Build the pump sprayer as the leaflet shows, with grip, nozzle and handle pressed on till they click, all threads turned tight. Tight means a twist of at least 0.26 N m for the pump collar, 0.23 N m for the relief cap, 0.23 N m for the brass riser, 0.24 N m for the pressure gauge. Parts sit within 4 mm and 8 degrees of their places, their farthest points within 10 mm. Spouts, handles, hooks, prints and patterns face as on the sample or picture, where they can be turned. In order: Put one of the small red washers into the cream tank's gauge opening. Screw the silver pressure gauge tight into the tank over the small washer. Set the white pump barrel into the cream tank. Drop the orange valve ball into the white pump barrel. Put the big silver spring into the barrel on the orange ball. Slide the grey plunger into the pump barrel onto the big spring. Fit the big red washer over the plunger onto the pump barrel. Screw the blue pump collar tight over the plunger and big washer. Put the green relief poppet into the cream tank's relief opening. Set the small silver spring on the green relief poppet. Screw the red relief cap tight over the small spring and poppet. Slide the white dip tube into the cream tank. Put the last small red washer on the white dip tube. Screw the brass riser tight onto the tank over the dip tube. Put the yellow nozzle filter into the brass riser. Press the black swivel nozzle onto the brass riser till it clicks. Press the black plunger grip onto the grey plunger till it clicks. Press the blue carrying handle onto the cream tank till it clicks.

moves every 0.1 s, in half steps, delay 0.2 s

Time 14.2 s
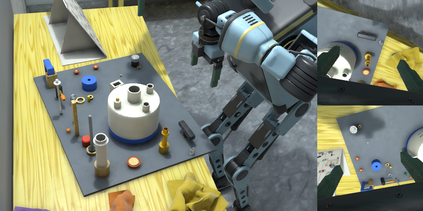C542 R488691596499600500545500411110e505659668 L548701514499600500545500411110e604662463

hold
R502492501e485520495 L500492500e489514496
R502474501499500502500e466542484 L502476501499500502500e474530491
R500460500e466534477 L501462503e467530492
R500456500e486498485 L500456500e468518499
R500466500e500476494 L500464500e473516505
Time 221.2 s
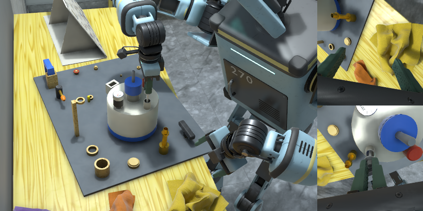C542 R505722513500600500479500598009e478667586 L548724446467585541553553433090e640693406

R500518500
R500510500
hold
hold
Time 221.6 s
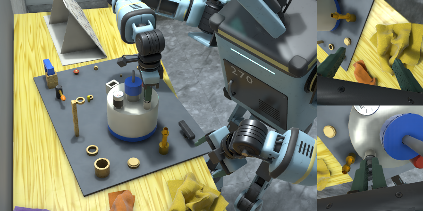C542 R505729513500600500479500598009e477671585 L548724446467585541553553433090e640693406

R500500502496500500500
R500502502
R500504502
R500506500
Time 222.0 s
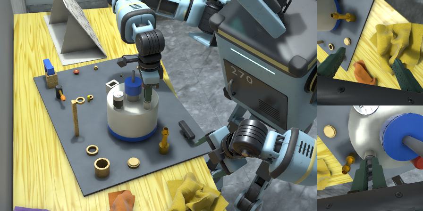C542 R505729513500600498480502598009e477671586 L548724446467585541553553433090e640693406

hold
hold
R500500500498500502500
hold
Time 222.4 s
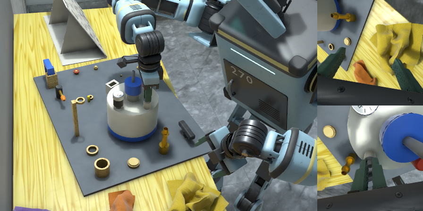C542 R505730513500600498479502598009e477672587 L548724446467585541553553433090e640693406

R500498500500500500500
hold
R500500498500500500509
hold
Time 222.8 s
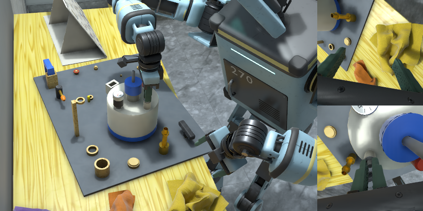C542 R505730513500600498479502598009e477672587 L548724446467585541553553433090e640693406

hold
hold
R500498500
R500482500
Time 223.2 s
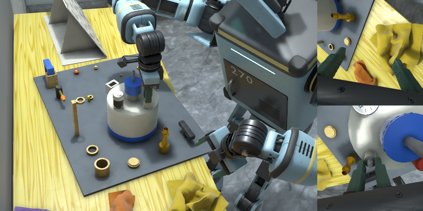C542 R505730513500600497479502598018e477672587 L548724446467585541553553433090e640693406

R500460502
R496434504
R489414509500498500524e510464517
R477410526500496500500e513468531
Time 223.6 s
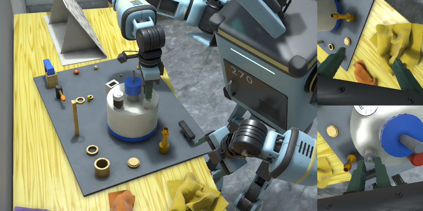C542 R505724513500600498479502598018e478670587 L548724446467585541553553433090e640693406

R462418542500494500500e513482550
R446446561502492498500
R434476574502490498500
R430502579500490500500
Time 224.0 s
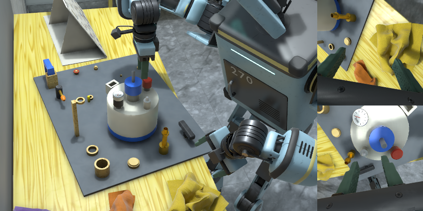C542 R498705520500600497476503597042e480664594 L548724446467585541553553433090e640693406

R430522579500490500500
R434534576502488500500
R436542574502488502500
R436548572502490502500
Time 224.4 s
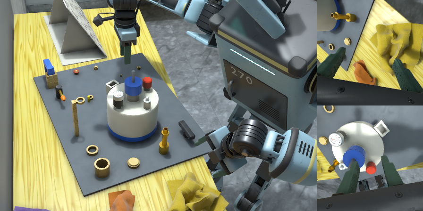C542 R483707537501600498468502595042e483672611 L548724446467585541553553433090e640693406

R436552572502490500500
R439554570500490500500
R439556570500490502500
R441558568502490502500
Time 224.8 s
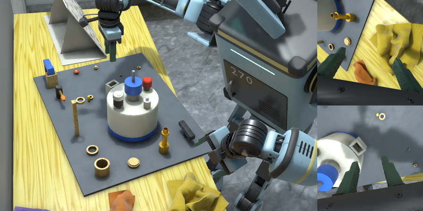C542 R468717553501600499461501592042e489681625 L548724446467585541553553433090e640693406

R441560566502492500500
R441562566500492500500
R441562566500490502500
R443564567500490502500
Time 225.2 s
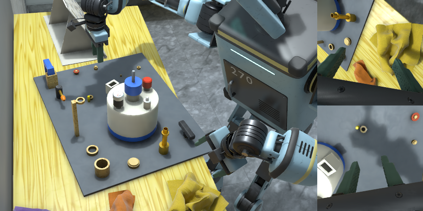C542 R455731568501600499455501589042e494687633 L548724446467585541553553433090e640693406

R443566565500492502500
R443568565502492502500
R445568563502490502500
R448570559500492500500
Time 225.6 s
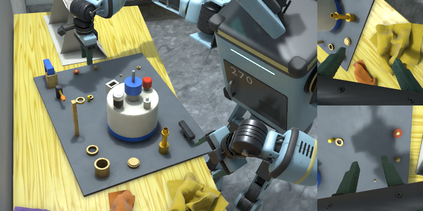C542 R442745583500600499448501586042e498689637 L548724446467585541553553433090e640693406

R454572554500494500500
R468560535500494502500
R484546518
R493524505
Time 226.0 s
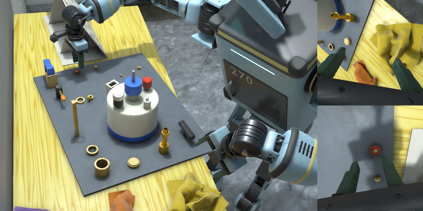C542 R431761595501600500444501583042e496690636 L548724446467585541553553433090e640693406

hold
hold
hold
hold
hold
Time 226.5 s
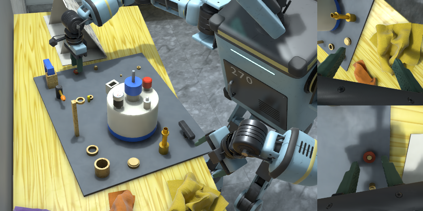C542 R430765597500600499443500582042e495691634 L548724446467585541553553433090e640693406

hold
R500498498
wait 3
R496512498
R494522497502498500500
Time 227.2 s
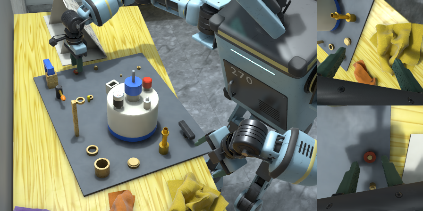C542 R430765596500600499443500582042e495691634 L548724446467585541553553433090e640693406

R494524497
R498518498
R500510500
hold
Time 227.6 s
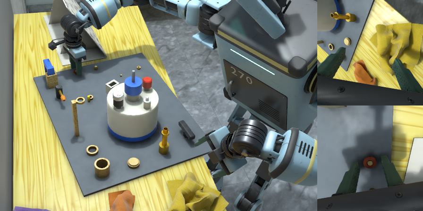C542 R429769596500600500442500581042e494691633 L548724446467585541553553433090e640693406

hold
R500500500500500500477
hold
hold
hold
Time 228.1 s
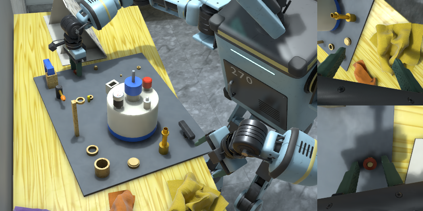C542 R429770596500600500442500581039e494691632 L548724446467585541553553433090e640693406

hold
hold
R500480500500500500494
R502458496
R514436483500496500500
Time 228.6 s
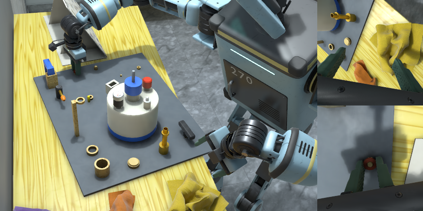C542 R429770596500600500442500581023e494691632 L548724446467585541553553433090e640693406

R527422469500490500500
R539418456500484500500
R548422445500482500500
R554430439500480498500
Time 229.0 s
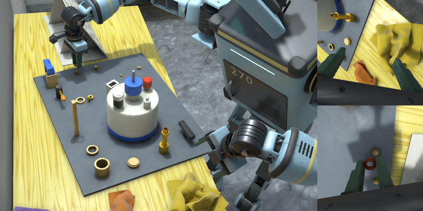C542 R432757592499600500439499579023e496690635 L548724446467585541553553433090e640693406

R559434436500478498500
R561438430500476498500
R561442430500476498500
R561444430500476498500
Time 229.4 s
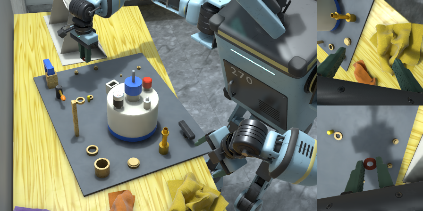C542 R444741580499600500428499569023e497689637 L548724446467585541553553433090e640693406

R562444428498476500500
R561448430498476500500
R563450430500476498500e472478461 Le500502500
R564450428500476498500
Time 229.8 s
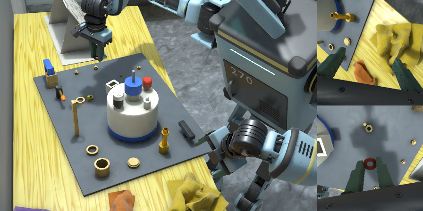C542 R458728564499600500416499555023e493687632 L548724446467585541553553433090e640693406

R564448426500476500500
R566452426500476498500
R564452428500476498500
R564452426500474500500
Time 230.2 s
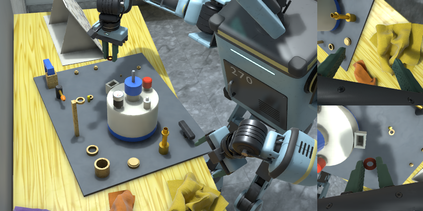C542 R472716548499600500408499538023e487682622 L548724446467585541553553433090e640693406

R566456426500474500500e478460423
R568466424500474498500e482460422
R570480423500474498500
R566512426500476500500
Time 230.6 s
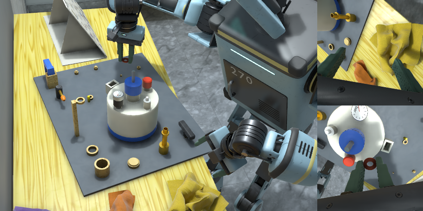C542 R487706532499600501402498519023e481674606 L548724446467585541553553433090e640693406

R557546435498478500500
R539576456498484500500
R523590474500492500500e493528473
R511578489
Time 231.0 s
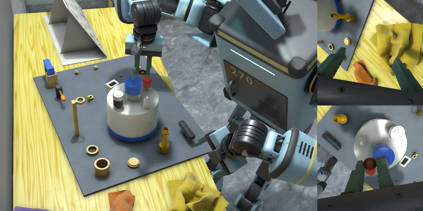C542 R501708516499600501400499501023e478671588 L548724446467585541553553433090e640694406

R502554498498498500500
R500530500
hold
R500500500
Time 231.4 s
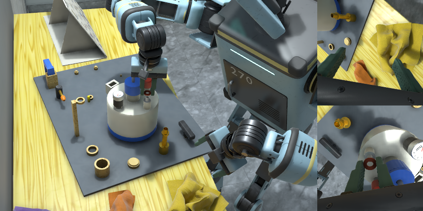C542 R504725513499600500400499496023e476677584 L548724446467585541553553433090e640694406

hold
R500500500502500500500
R500504500512500499500
R500506500520500500500
R500508500524500500500
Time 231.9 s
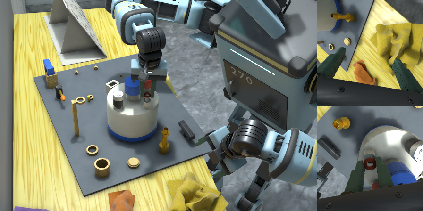C542 R504726513499600501400499496023e476677584 L548724446467585541553553433090e640694406

R500508500526500501500
R500508500524500500500
R500506500514500501500
R500506500
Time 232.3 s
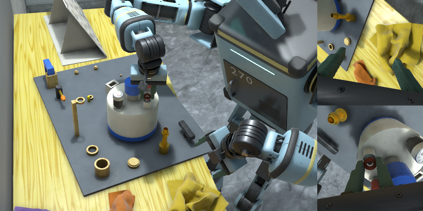C542 R504727513499598518400500496023e476677575 L548724446467585541553553433090e640694406

R500504502496500500500
R502502504488500499500
R500504502476500500500
R500506500468500499500
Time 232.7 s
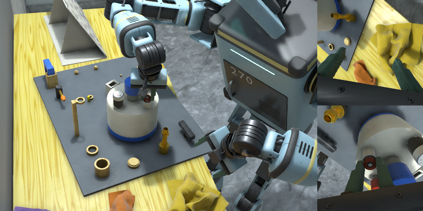C542 R504729513498597523400499496023e476677572 L548724446467585541553553433090e640694406

R502508500474500497500
R502508500482500498500
R500506498
hold
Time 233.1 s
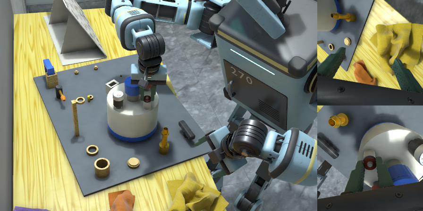C542 R505730513499600504400500496023e476679583 L548724446467585541553553433090e640694406

hold
hold
hold
hold
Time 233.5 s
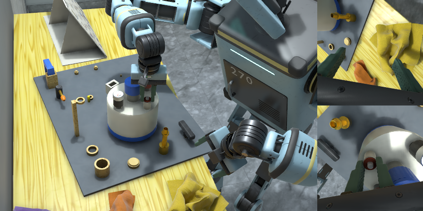C542 R505731513500600500400500496023e476680585 L548724446467585541553553433090e640694406

R500502500
hold
hold
R500502500500500500510
R500502500500500500509
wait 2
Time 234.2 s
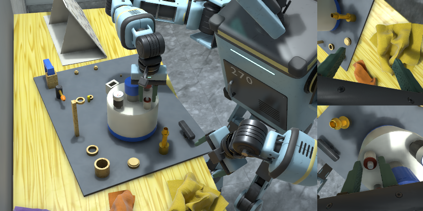C542 R505731513500600500400500496033e476680585 L548724446467585541553553433090e640694406

R500498500
R500488500
R500478500
R500484500
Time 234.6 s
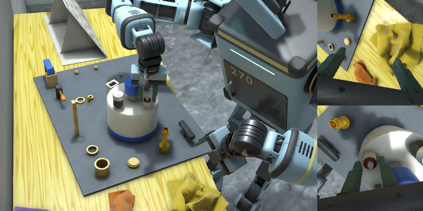C542 R505731513500600500400500496032e476680585 L548724446467585541553553433090e640694406

hold
hold
Re502488500
Re504472504
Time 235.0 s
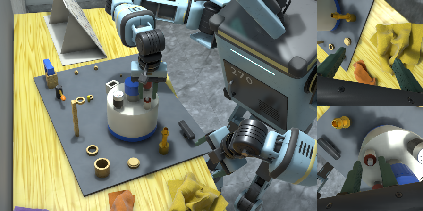C542 R505728513500600500400500496032e476679585 L548724446467585541553553433090e640694406

Re505460507
Re510452505 Le500502500
Re512446505
Re514446501
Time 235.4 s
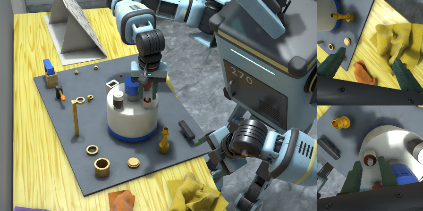C542 R505728513500600500400500496032e477674585 L548724446467585541553553433090e640694406

Re514450501
Re516450500
Re518450498
Re522444496
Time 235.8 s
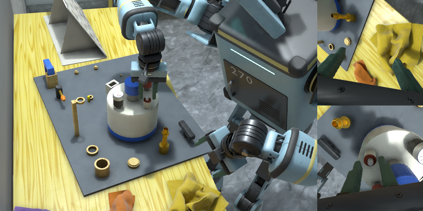C542 R505728513499600500400499496032e480663585 L548724446467585541553553433090e640694406

R502498498498500500500e525446494
Re527446493
Re529448489
Re529450487
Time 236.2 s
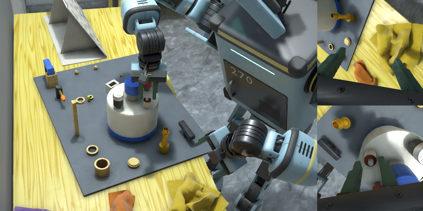C542 R505728513499600500400499496032e485651584 L548724446467585541553553433090e640694406

R498500500
R498498500500502500500
hold
hold
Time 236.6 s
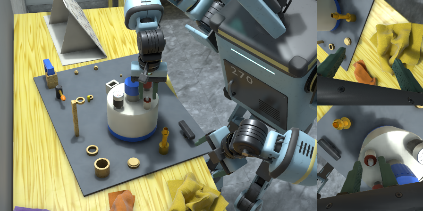C542 R505728513499600500400499496032e490642582 L548724446467585541553553433090e640693406

hold
R504484496500492500500
R509470491500480500500e491514505
R518476480500456500500e475542491
R527496469500434500500e463564472
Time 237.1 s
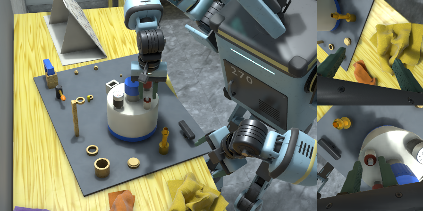C542 R505727513500600500400500495032e490642582 L548724446467585541553553433090e640694406

R530514461500424500500e471556453
R532526459500422500520
R534534459500420500500
R534540461500418500500
